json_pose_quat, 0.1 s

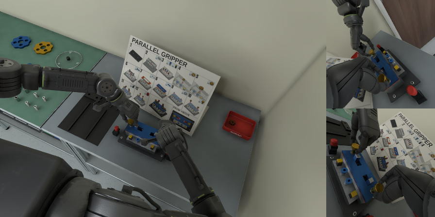R 442 -198 98, -1 0 -100, 96 29 -1, 11, tips 10 23 104, 12 56 105, 6 37 53, -8 35 48, -18 35 43. L 464 -56 96, 1 3 -100, 14 99 3, 10, tips 16 -25 104, 13 -57 105, 5 -37 53, -8 -36 47, -19 -35 43. Base. Camera 70 -265 876, 53 11 -84, 28 -96 6
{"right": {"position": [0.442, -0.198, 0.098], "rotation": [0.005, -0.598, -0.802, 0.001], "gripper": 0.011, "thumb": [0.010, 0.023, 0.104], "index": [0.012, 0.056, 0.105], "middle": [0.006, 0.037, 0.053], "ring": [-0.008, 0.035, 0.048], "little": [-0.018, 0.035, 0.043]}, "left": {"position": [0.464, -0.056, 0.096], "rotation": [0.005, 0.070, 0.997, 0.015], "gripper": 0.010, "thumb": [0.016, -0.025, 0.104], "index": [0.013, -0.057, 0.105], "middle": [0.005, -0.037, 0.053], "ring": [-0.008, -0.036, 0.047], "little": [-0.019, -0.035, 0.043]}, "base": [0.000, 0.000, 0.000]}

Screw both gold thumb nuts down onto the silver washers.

{"right": {"position": [0.442, -0.199, 0.099], "rotation": [-0.001, -0.803, -0.596, -0.001], "gripper": 0.000, "thumb": [0.013, 0.033, 0.102], "index": [0.014, 0.046, 0.103], "ring": [-0.009, 0.035, 0.047]}, "left": {"position": [0.464, -0.057, 0.097], "rotation": [0.005, 0.350, 0.937, 0.000], "gripper": 0.000, "thumb": [0.013, -0.032, 0.102], "index": [0.014, -0.048, 0.103], "middle": [0.005, -0.038, 0.054], "little": [-0.018, -0.035, 0.043]}}
